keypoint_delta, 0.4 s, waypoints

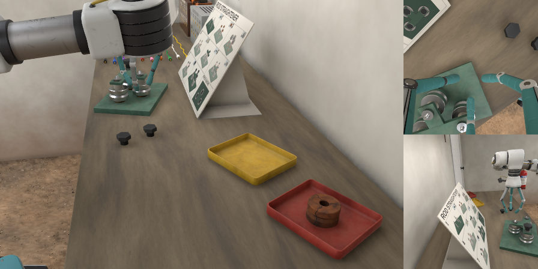R -177 370 1028, 1 100 1, -87 1 -50, 45, tips 0 -29 199, 25 15 200, -25 14 200. Base. Camera 465, 0 46 89, 100 0 0

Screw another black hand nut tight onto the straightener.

R536535390464499534534499466t500500500i501500500m500500501 B500500500
